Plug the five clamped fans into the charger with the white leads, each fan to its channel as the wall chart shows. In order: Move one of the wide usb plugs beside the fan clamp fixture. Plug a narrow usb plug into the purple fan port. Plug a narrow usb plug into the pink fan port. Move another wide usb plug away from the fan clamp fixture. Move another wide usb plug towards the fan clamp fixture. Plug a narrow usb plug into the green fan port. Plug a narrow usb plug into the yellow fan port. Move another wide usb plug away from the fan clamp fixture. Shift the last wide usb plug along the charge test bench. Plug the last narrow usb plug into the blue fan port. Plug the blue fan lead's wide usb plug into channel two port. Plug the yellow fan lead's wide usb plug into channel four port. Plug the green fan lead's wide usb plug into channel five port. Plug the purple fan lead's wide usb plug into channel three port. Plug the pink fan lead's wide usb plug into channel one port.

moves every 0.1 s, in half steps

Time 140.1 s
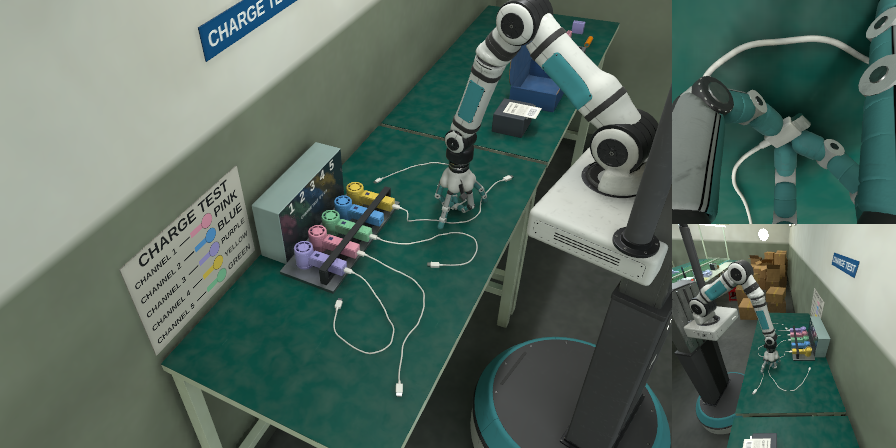C541 R569804610501600500442501582014t500485632i596468642m508512632r492513632l410469644e594647584

Rt500499500i501500500m500499500r500499500l500501500
Rm501500500r500501500l500501500
Rm501501500r499501500l500501500
Rt500500499r499501500l500500501
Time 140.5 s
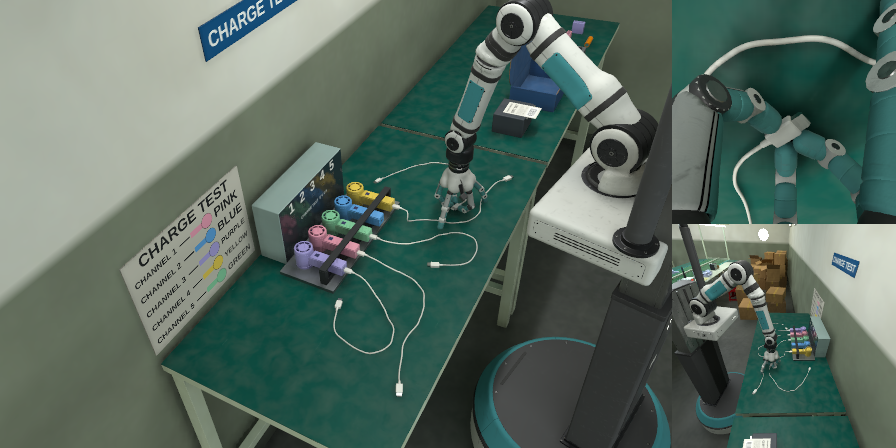C541 R569804610501600500442501582016t500483632i597467642m509513633r492514632l409469643e594647584

Rt500499500i502500499m501502500r498501500l499500500
Rt500494500i503500498m504505500r496505500l494499497
Rt500493500i506499496m505505500r495505500l491498495
Rt500495500i511498491m504504500l481495488
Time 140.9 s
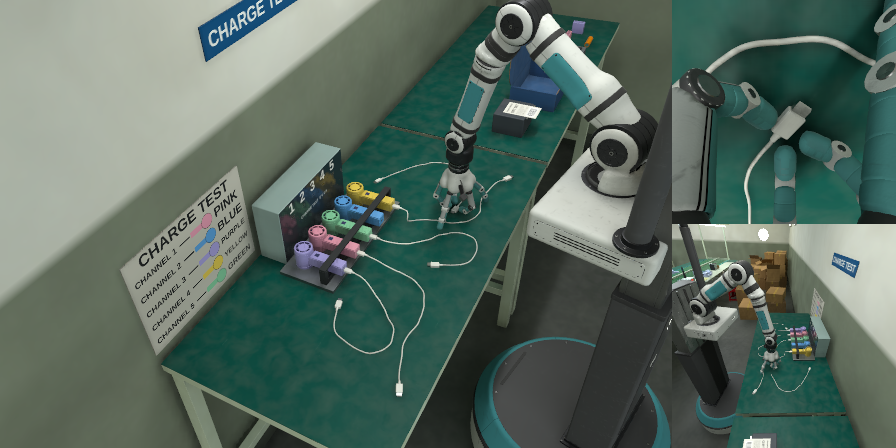C541 R569805610501600500442501582028t500477632i600467640m512517633r488518632l403468640e594647584

Rt500499500i511498491m502502500l484496489
Ri516496485r499500500l483496487
Ri512496489l492498494
Ri506497494l497499498
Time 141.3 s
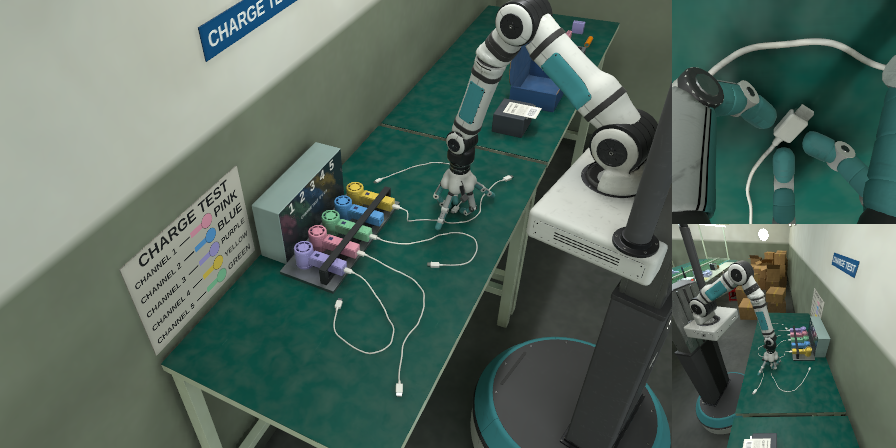C541 R569806610500600500442500582030t500477632i612464630m514519633r486519632l386463628e594647585

hold
hold
R500478500
R500456500500498500500t500501500m499499500r501499500
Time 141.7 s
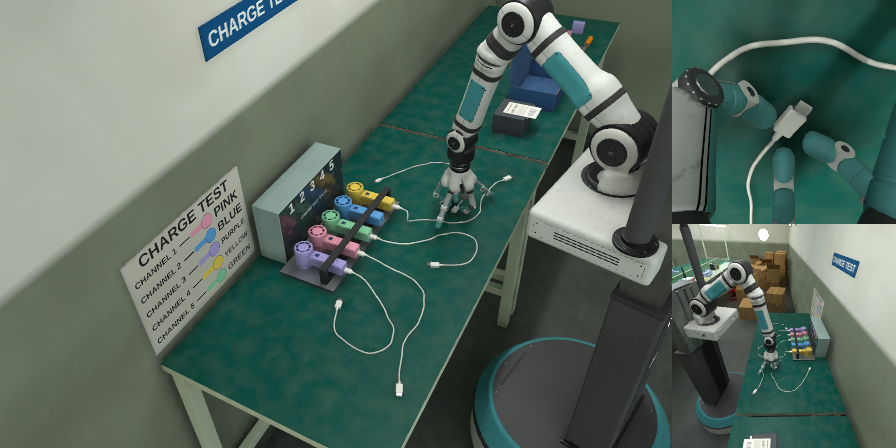C541 R569803610500600500442500582030t500477632i612463629m514519633r486519632l388464630e595646584

R494446505500488500500m499499499r501499499
R486452510500474500500t500505497i497501503m497495497r503496497l501500501
R472470521500450500500t500501500i500501500m499499500r501500500l499500499
R459486529499430497500t500504498i498501502m498497498r502497498l501500501
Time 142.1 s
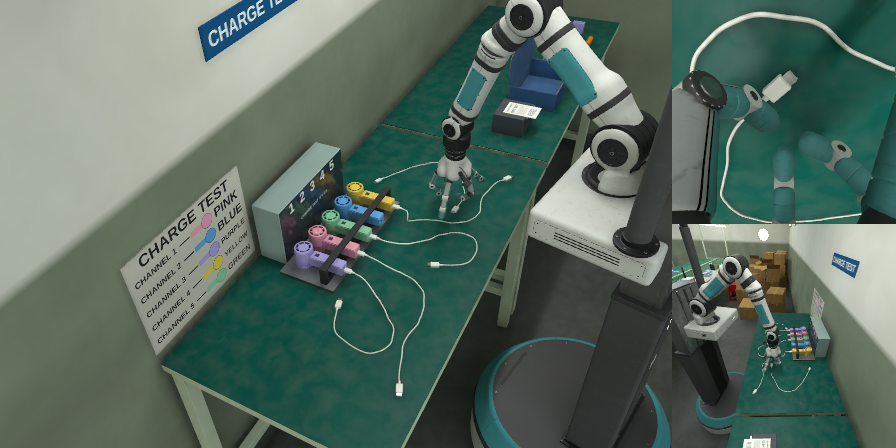C541 R564795613500600500422500563024t500480631i611464630m512516631r488517631l389464631e597640580

R452494533499420497500t500499502i502500499m501501502r499501502l499499498
R451496535500418500500l498499498
R453494536499418502500t500498502r499501502
R454494534497418501500l497499497
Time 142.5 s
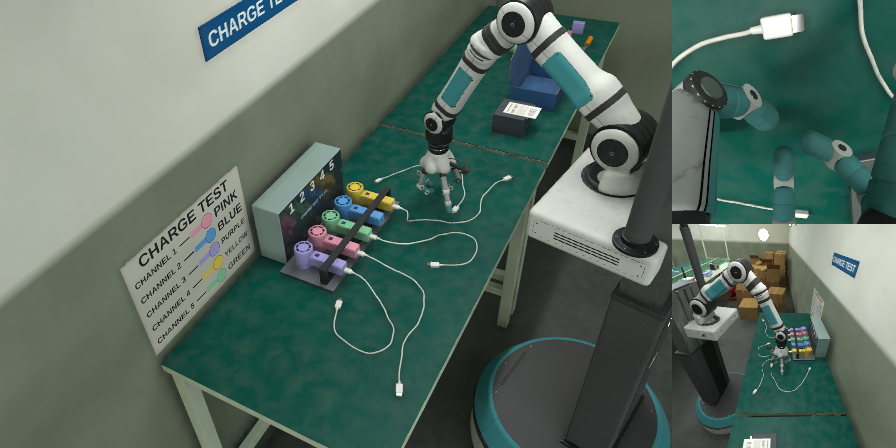C541 R554794621501600499400501507025t500480632i613464629m512516633r488517633l388463630e594645582

R451494535498418499500
R451494535500418500500l499500499
R451494535499418502500
R452494533499418502500
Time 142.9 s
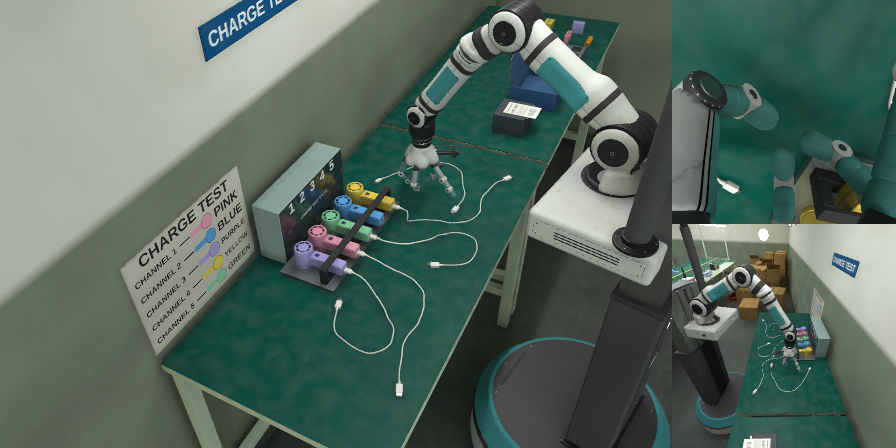C541 R543793628502600498414500449026t500479633i613464629m512516633r487517633l388464630e590651584

R452494533499418502500
R451494535499416502500
R453494536499416502500
R453494536499418502500
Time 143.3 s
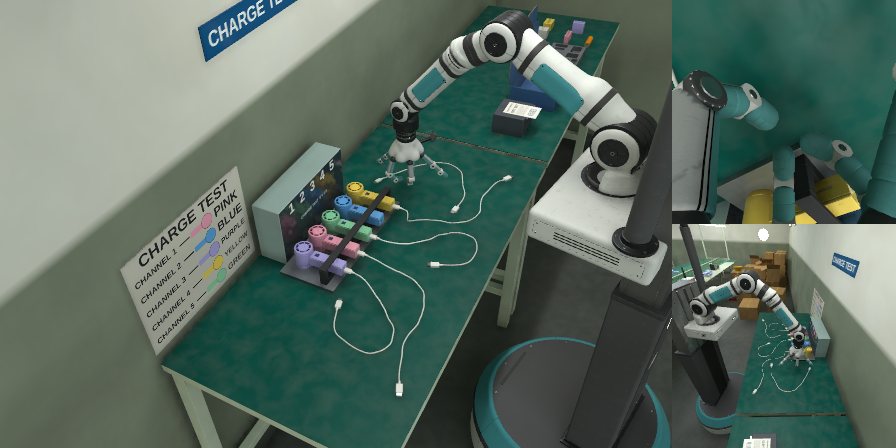C541 R532792635502600498460499408026t500479633i613464629m512516633r487517633l388464630e586658586

R452494533501418503500
R452494533501418503500
R451494535501418503500
R449496536501420503500
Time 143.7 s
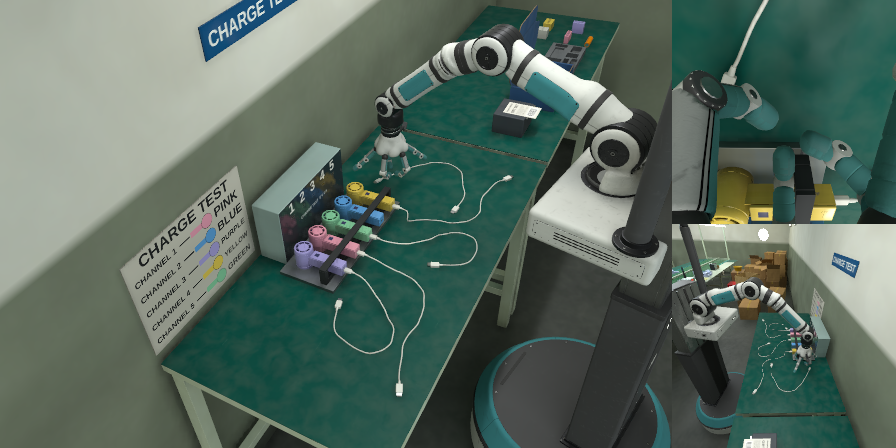C541 R521791643501600499519499402026t500479633i613464629m512516633r487517633l388464630e582667588

R449506536501432503500
R451518537501448503500
R459524531501472503500
R470522522
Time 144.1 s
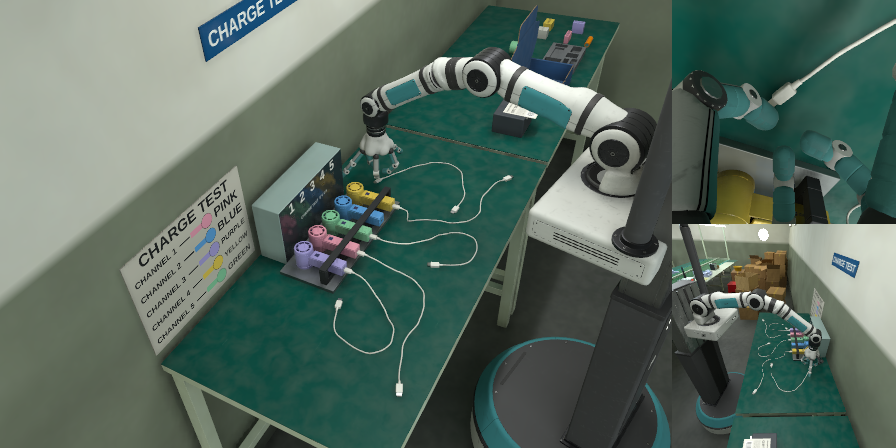C541 R511795650501600500549499413026t500479633i613464629m512516633r487517633l388464630e578682591

R486514510
hold
hold
hold
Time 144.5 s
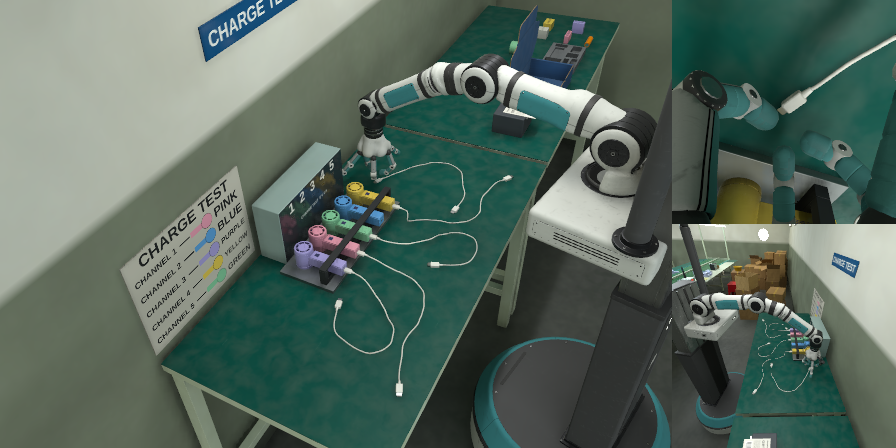C541 R509797651500600500549500413026t500479633i613464629m512516633r487517633l388464630e578686591

hold
hold
R502496501
R501496503
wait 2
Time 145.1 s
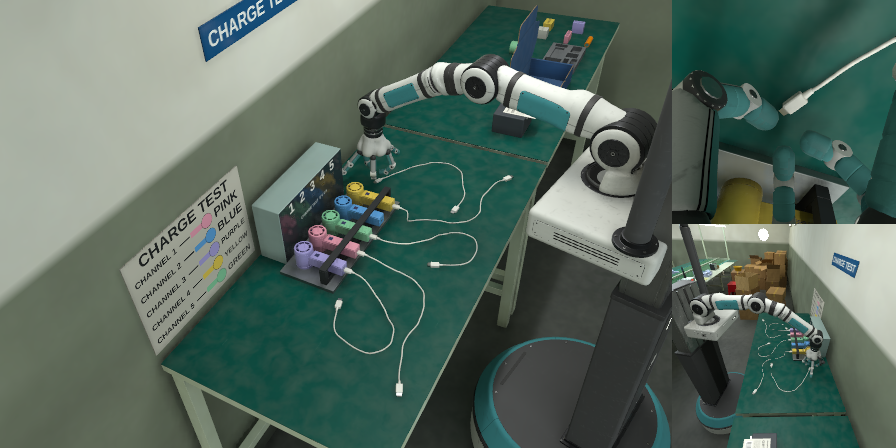C541 R509796651500600500549500413026t500479633i613464629m512516633r487517633l388464630e578687591

R504498499
hold
R508508501500496500500
R518526504500492500500
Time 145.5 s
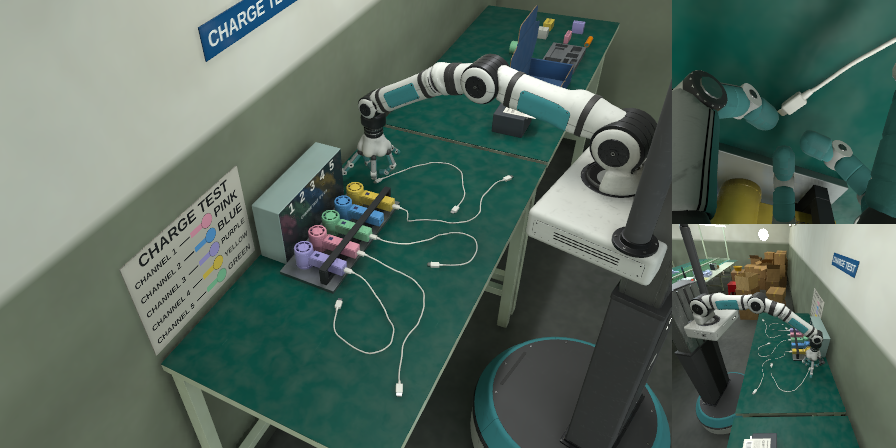C541 R510797651500600500550500413026t500479633i613464629m512516633r487517633l388464630e578687591

R522536505500490500500
R517532505499492502500
R510526501
R506522500
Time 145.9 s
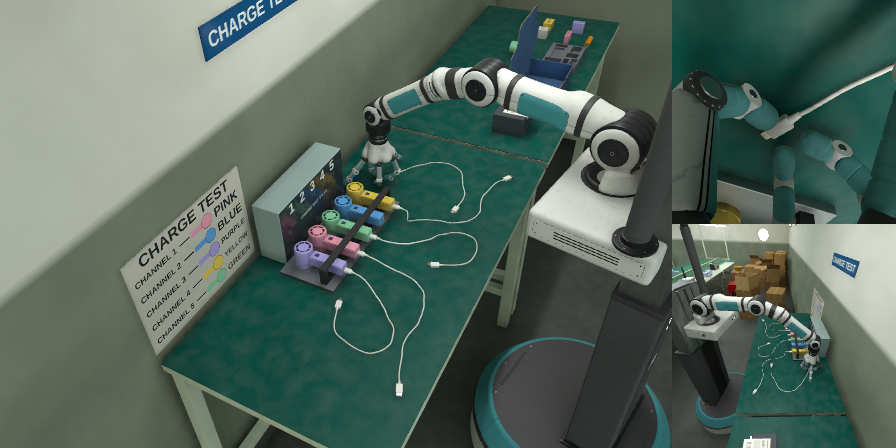C541 R513804652500600500554500416026t500479633i613464629m512516633r487517633l388464630e579690593

R502514501
R502506501
R503500499
Rm500501500
Rt500504500m498497500r502497500
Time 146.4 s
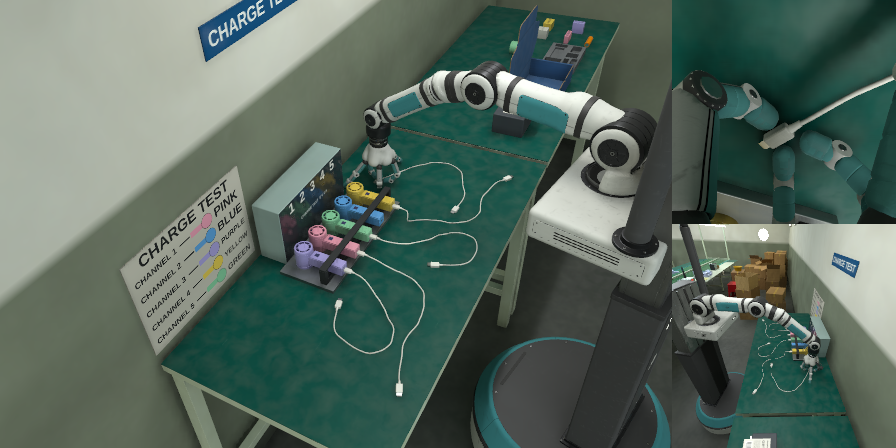C541 R513807652500600500554500416025t500479633i613464629m512516633r487517633l388464630e578692593

Rt500505500m497496500r503496500
Rt500505500
Rt500505500m497496500r503496500
Rt500505500m497496500r503496500
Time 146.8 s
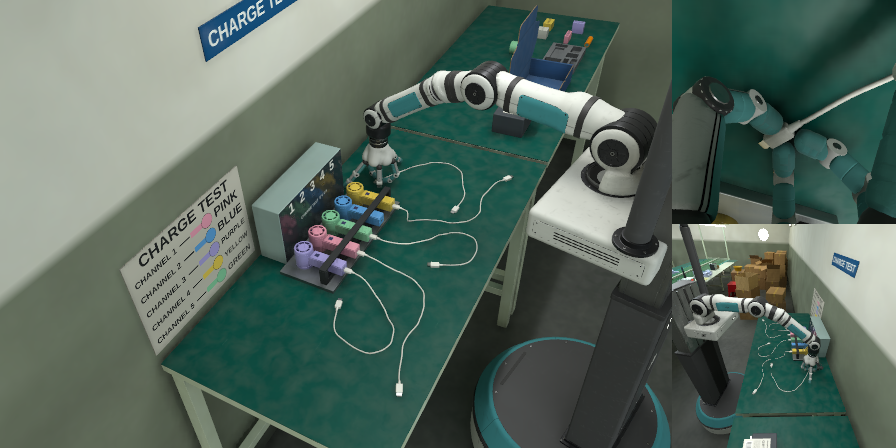C541 R513807652500600500554500416015t500485633i613464629m510512632r490513633l388464630e578692593

Rt500505500m497496500r503496500
Rt500501499m499499499r501499499l499500499
Rt500503497i497500502m498498497r501498497l501500501
R503498499t500503496i494502505r502497496l504501503
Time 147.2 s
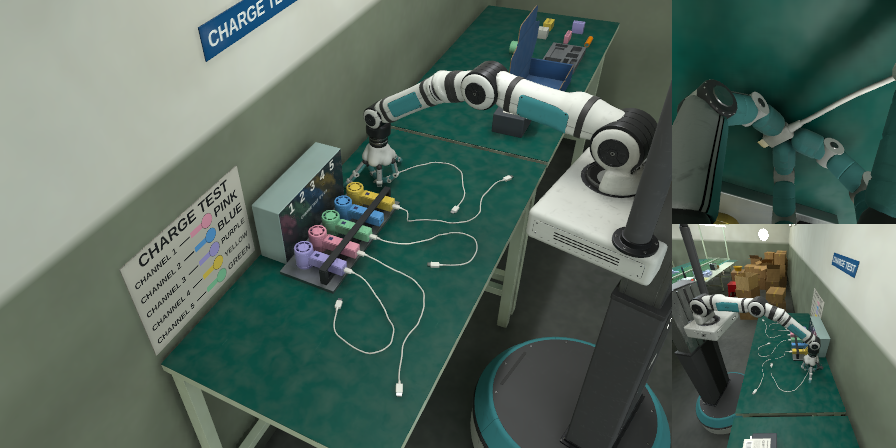C541 R513806652500600500554500416012t500486633i612464630m508511633r491512633l389464631e578692593

R503492499t500504497i494502505m498497498r502497498l506502505
R502486501i494502505
R502482501t500503499i494502505m499497499r501498499l506502505
R504480499i494502505
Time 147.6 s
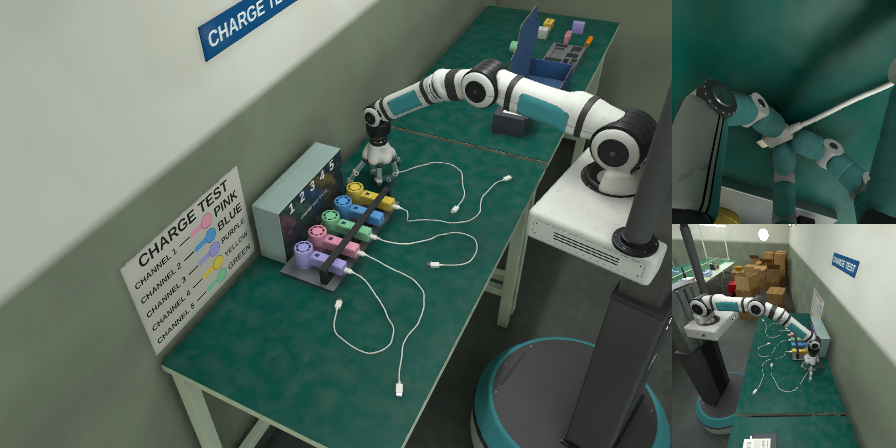C541 R513805652500600500554500416011t500487632i605466636m508512633r492512633l395466636e579690593

R503476499i494502504l502501502
R502472501i497501502l499500499
R503472499
R503476499i499500500m500496498l498499498
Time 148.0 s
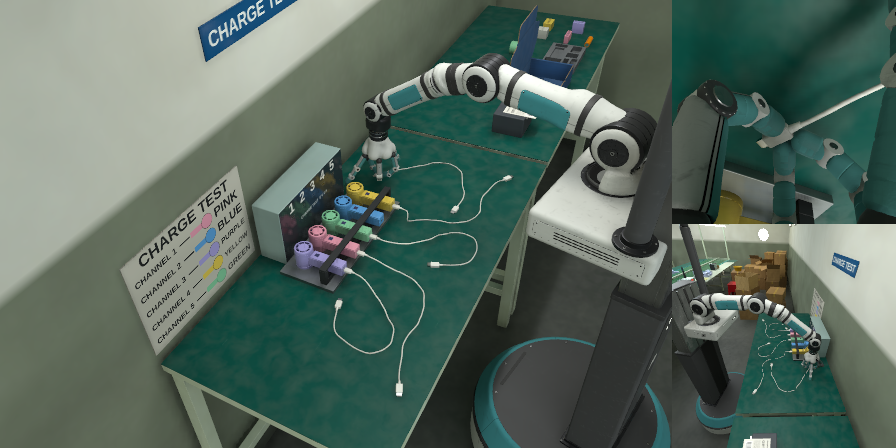C541 R513800652500600500554500416012t500487633i600468639m508512633r492512633l398467639e579686592

hold
hold
hold
hold
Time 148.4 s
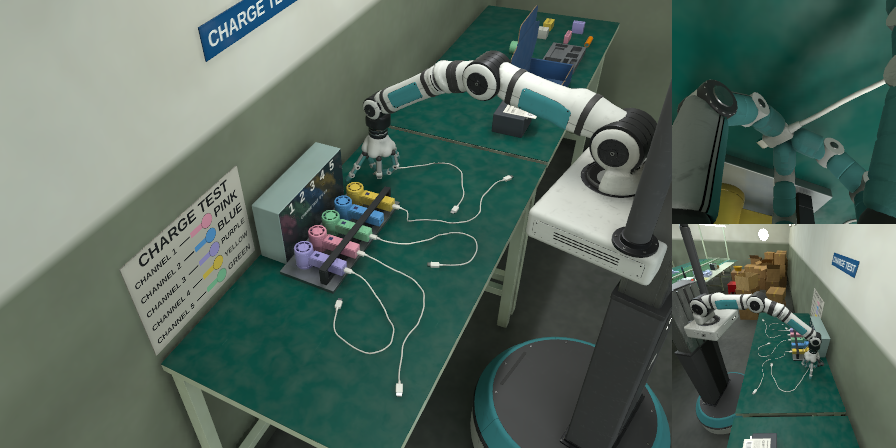C541 R513798652500600500554500416012t500487633i599468640m509511633r492512633l399467639e579685592

R510478495499502497500t500505497i499500501m498495497r501496498
R520460483497508497500t500506496i496501503m497495496r502495497l498500499
R544456459495524494500i495502503m497494496l499500500
R572464432493538489500i493502504m498495496l501500500
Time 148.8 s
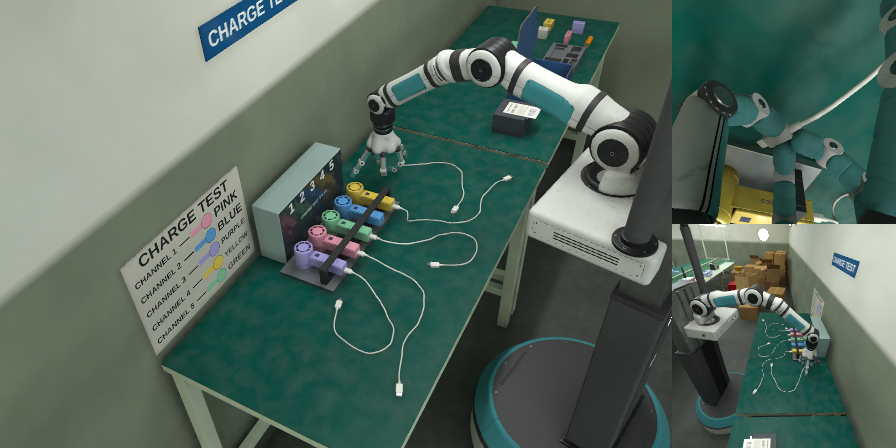C541 R519792646503600497544496410011t500487633i595469642m508511633r492512633l399467639e581675591

R587468418493546487500i495502503
R590468413493550487500t500507495i496501502m497494495r502494496
R593468412493550487500t500507494i497501501l498500499
R590468409496550486500t500508494m497493495
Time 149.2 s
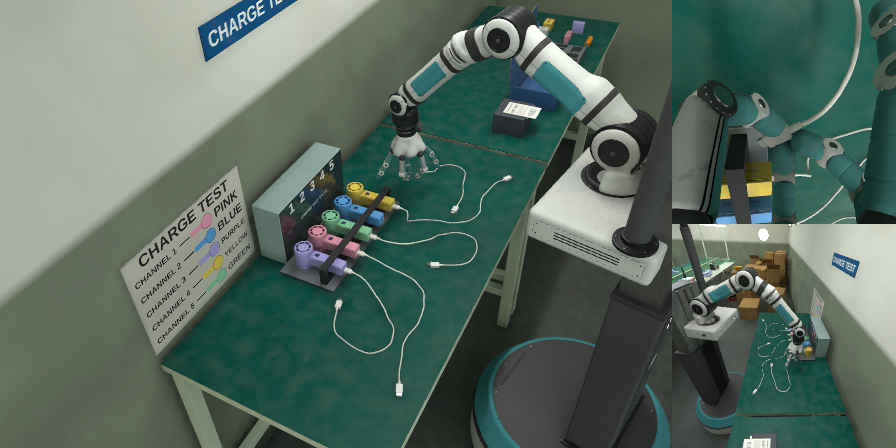C541 R538785627509599491509491401011t500487633i590471645m508511632r492511633l403469642e587654584

R576470400500552487500
R553474393503552490500
R500486395508546496500
R445498401510540501500
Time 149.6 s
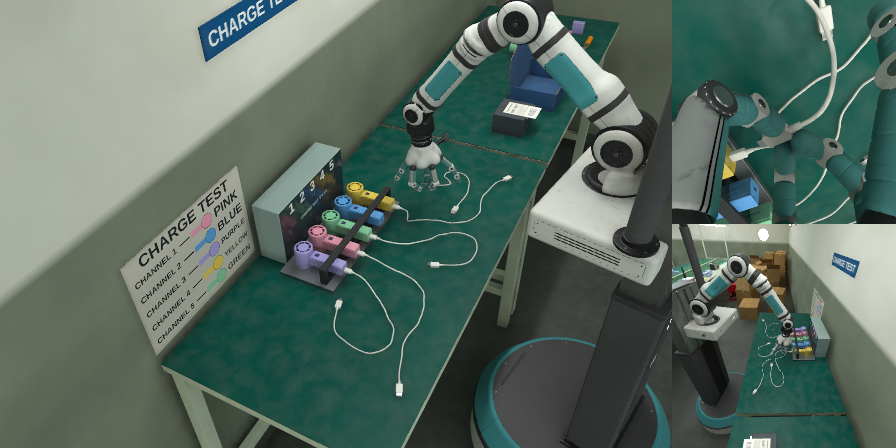C541 R543781606510599492473495404011t500487633i589471645m508511632r492512633l400468640e591641574

R410508413511532506500
R400512424512526510500
R405512434509522511500
R421514446507520513500
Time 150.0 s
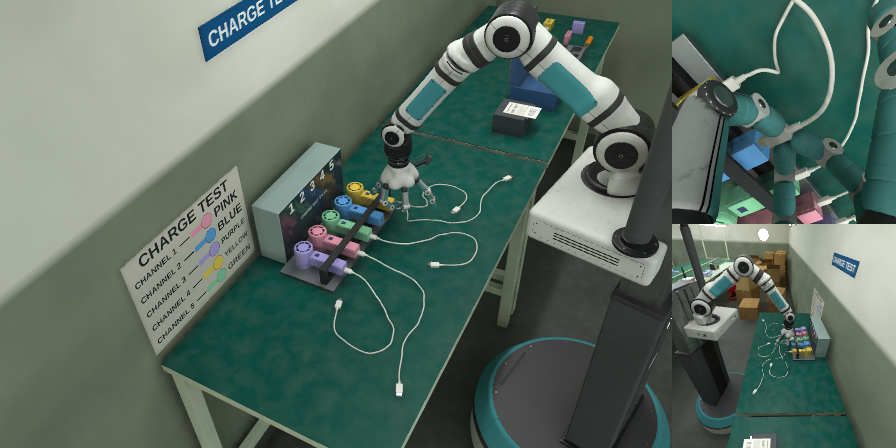C541 R523784590504600499455501411011t500487633i589471645m508511632r492512633l400468640e582643563

R450530467503514509500
R477544486
R494544498
R498534499t500505496i499500501m499495497r501495497
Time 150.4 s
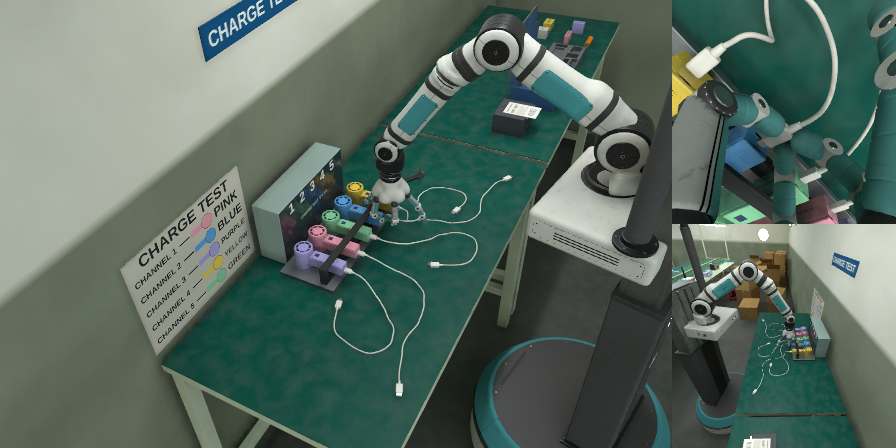C541 R517793587501600500451500413011t500487633i589471645m508511632r492512633l400468640e576650562

R500526500
R500520500
R502512501t500506496
Rr501495497
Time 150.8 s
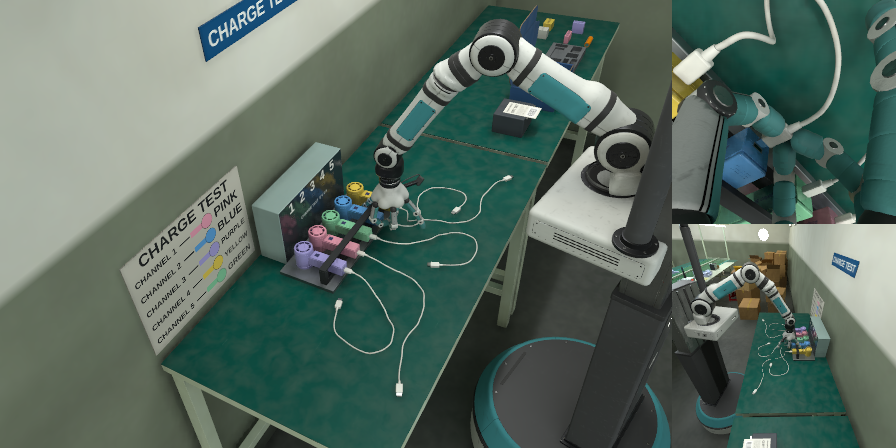C541 R516796587500600500452500413011t500487633i589471646m508511632r492511633l398468639e574653563

Rt500507495m498494496r501494496
Rt500508494r502493496
Rm498493496
R501500496501502503500
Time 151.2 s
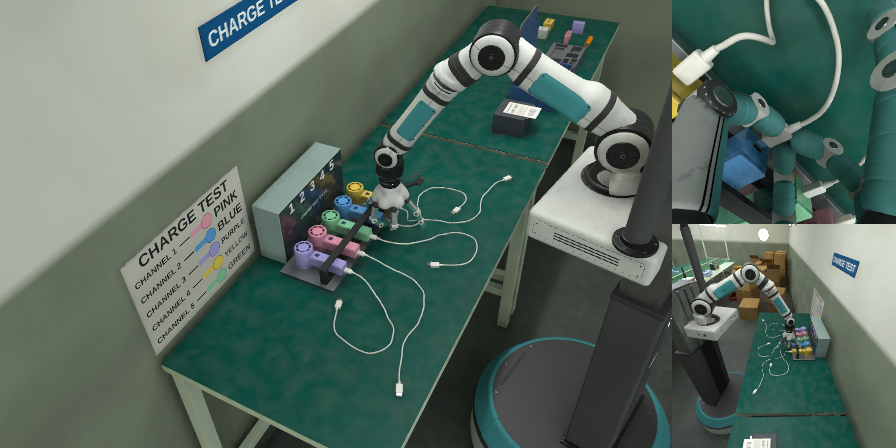C541 R517796587500600500452500413011t500487633i589471646m508510632r492511633l398468638e574653563

R495502494503502505500
R494502498501500504500
R496500501
hold
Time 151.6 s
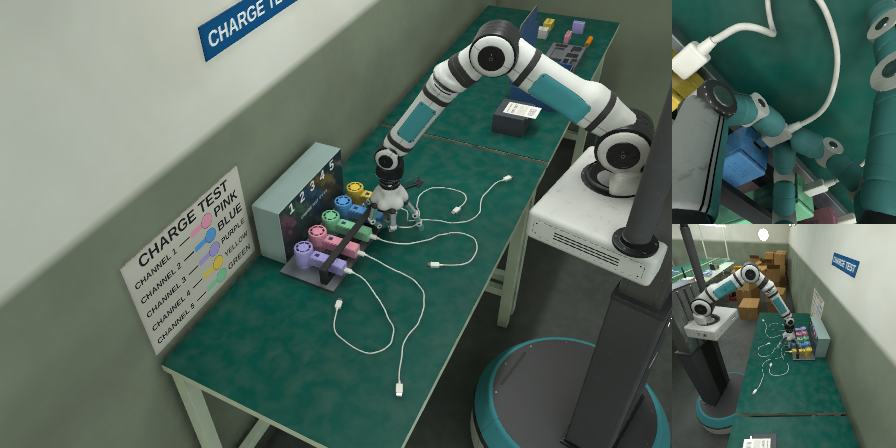C541 R515797587498600501451500413011t500487633i589471646m508510633r492511633l399468639e574653562

R497500501
R497500501t500507495m498494496r501494496
R497498503t500506496m499495497r500495497
Rt500507495m498495496r500494496
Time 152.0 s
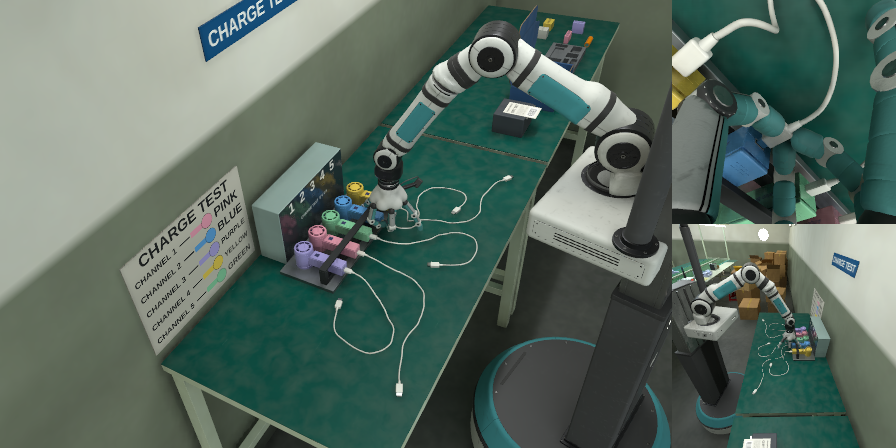C541 R515797587498600501451500413011t500487633i589471646m509510633r492511633l400468640e574653563

R497496503m498494495
Rt500508494m497493495r501493496
hold
hold
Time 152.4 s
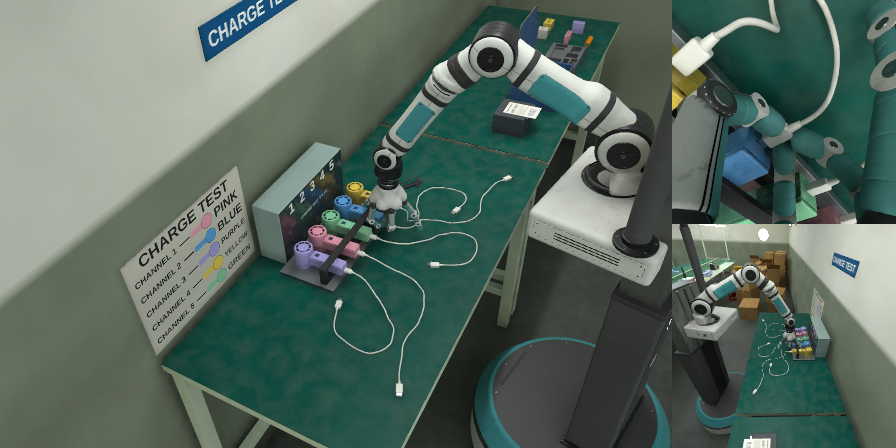C541 R515797587498600501451500413011t500487633i589471646m508510632r492511632l400468640e574654563

R497496503t500511492i501500499m496492494r502491494
R496494505t500511491m496491493
Rr502490493
R494494505
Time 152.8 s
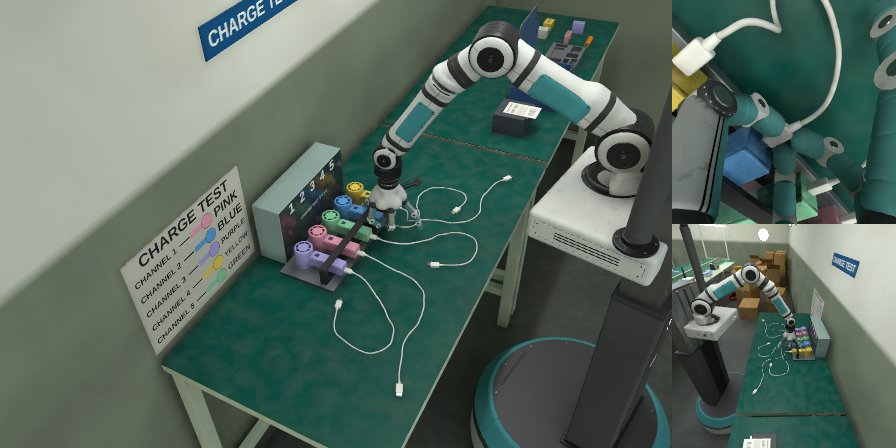C541 R514797587498600501451500413010t500487633i589471645m509510632r493511632l400468640e574654563

R494494505
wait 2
R494494505t500513489m494491492r502489492
R494492506r502488492
R491492508m494490492
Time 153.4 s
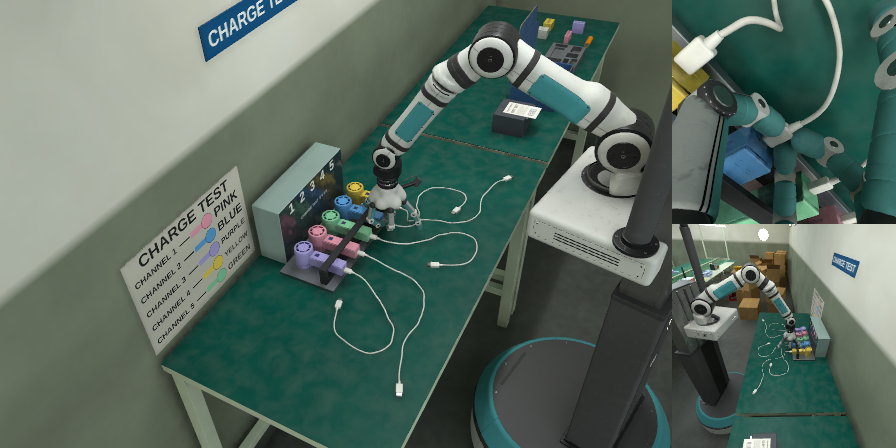C541 R514797587498600501451500413010t500487633i589471645m509510632r493511632l400468640e574654563

R491492508501500503500
R489494507
R489494507
hold
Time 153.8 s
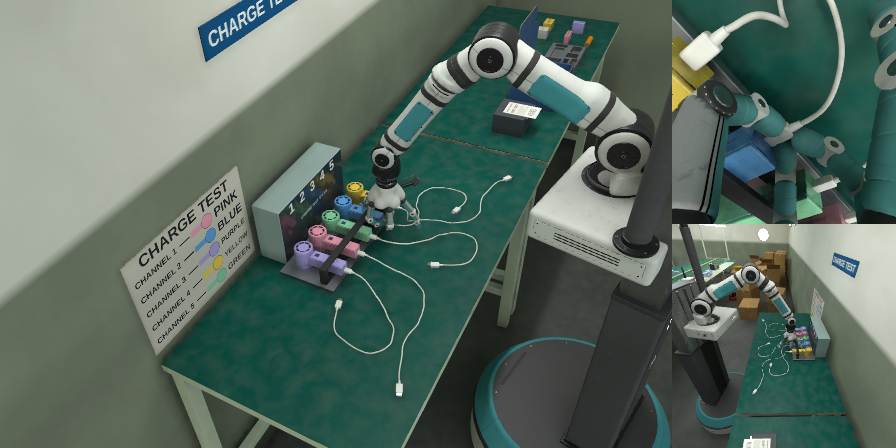C541 R513797588498600501451500413010t500487633i589471645m509510632r493511632l400468640e574654563

hold
R492494506
R491494508
R489494509
R487494508
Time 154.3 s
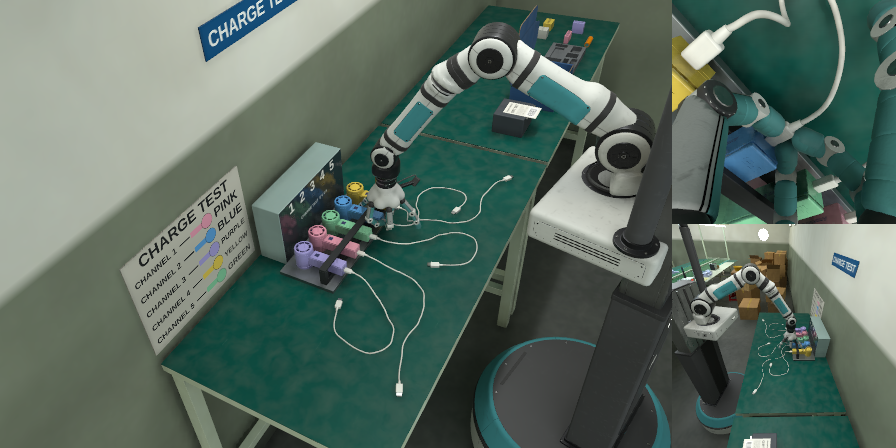C541 R513797588498600501451500413010t500487633i589471645m510510633r494511632l400468640e573655563

R486494510m492491491r500487492
R484494510
Rt500513490m491491491r505490492
hold
hold
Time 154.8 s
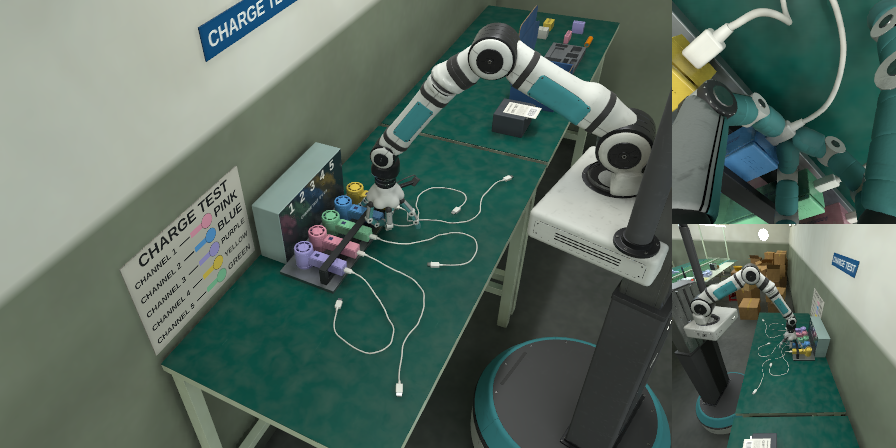C541 R513797588498600501451500413010t500487633i589471645m510511633r496511632l400468640e573655563

hold
hold
R492494506
R497496503
R499498502m490490490r501490493
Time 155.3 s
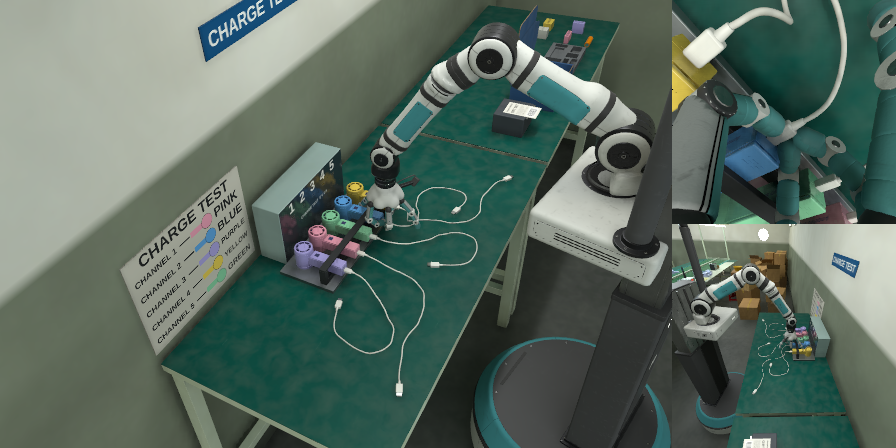C541 R513797588498600501451500413010t500487633i589471645m510511633r496511632l400468640e573655563

R502498501t500510493m493492493r502493495
R502498501t500503498m498497498r501497499
R502498501t500499500m501500500r501500500
Rr500501500
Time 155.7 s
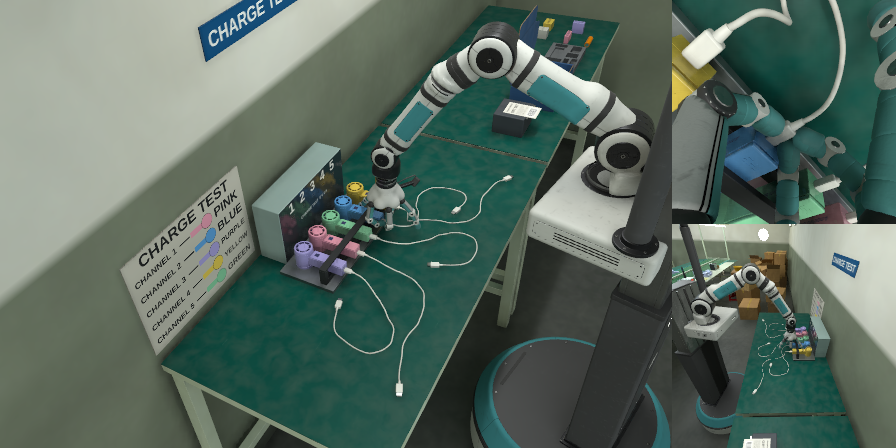C541 R513797588498600501451500413011t500486633i589471645m510511633r496512632l400468640e574654563

Rt500499500m501501500
Rt500499500r499501500
Rt500497500m502503500r497503500
Rt500493499i508498496m504506499r493506500l496499497
Ri515495491m503506499r491506500l492497493
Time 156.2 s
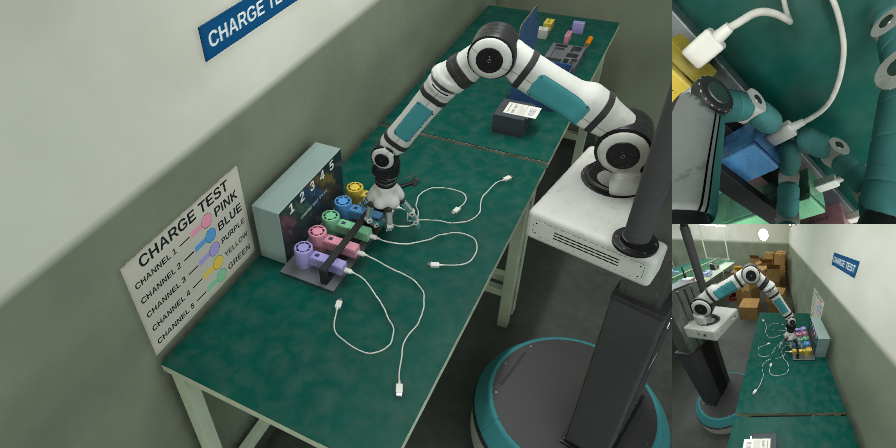C541 R513797588497600501451500413019t500482633i591471644m513514633r494515632l400468640e574654563

Ri516495490m500503499r491505500
Rt500499500i514495490r492503501l494498495
R502498501i510497492r494501501l494498495
Rr496499501l495498496
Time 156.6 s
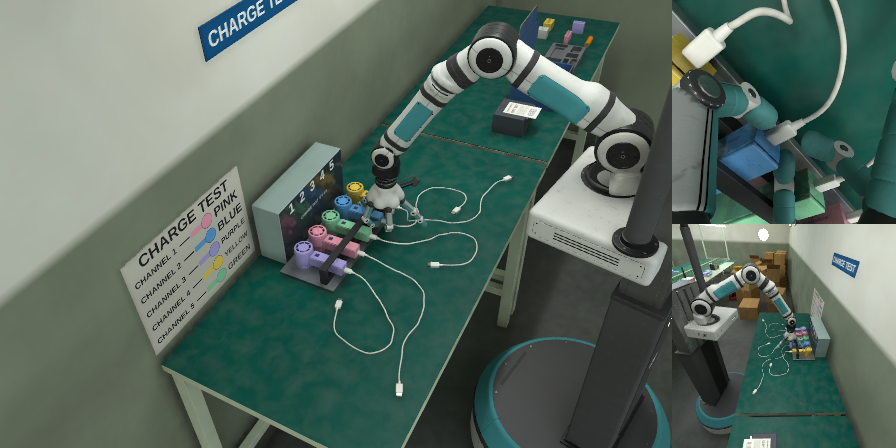C541 R513797588497600501451500413030t500478632i608465633m513517632r485520632l396466637e574654563

Ri504499497l491497492
Rr500498500
R504494501r501498500l496499497
R504478499r502497500l497499497
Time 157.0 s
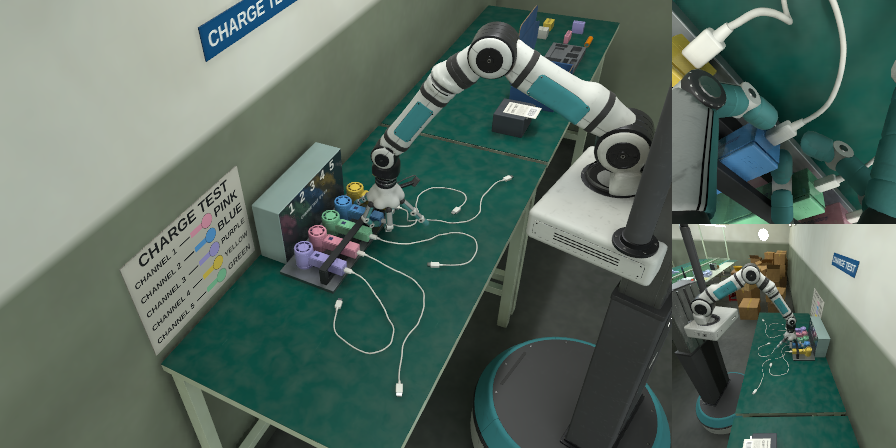C541 R513797588497600501451500413030t500478632i613464629m513517632r483520633l389464631e574654563

R507458498r503497499
R513444493r504496498
R528442486r504496498
R556450469i500500499r502498499
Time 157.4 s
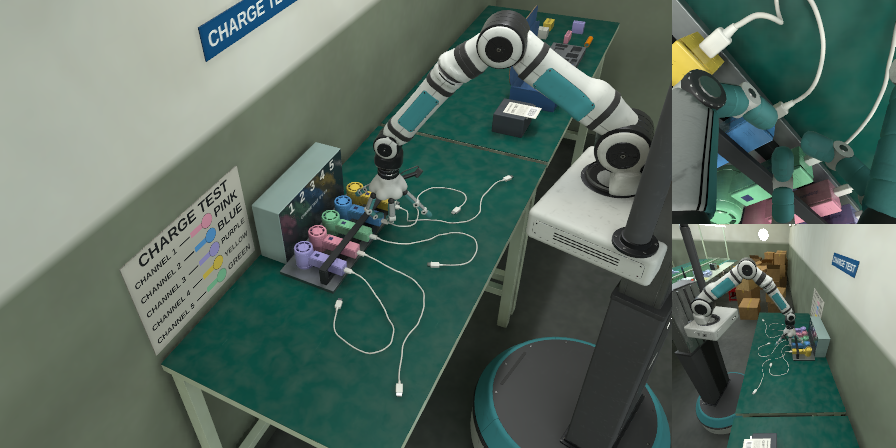C541 R516787587497600501451500413027t500478632i612464630m513517632r487517632l387463629e579646561

R582458453r501500500
R593462445
R587464450
R566474464i500500501
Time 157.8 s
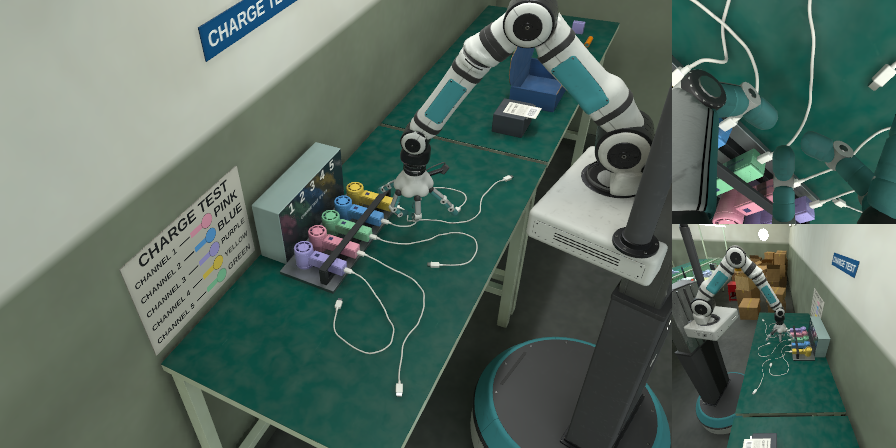C541 R533778576497600502451500413026t500478633i612464629m513517632r488516632l387463629e590632554

R543484478
R520492490i500500501
R508496496
hold
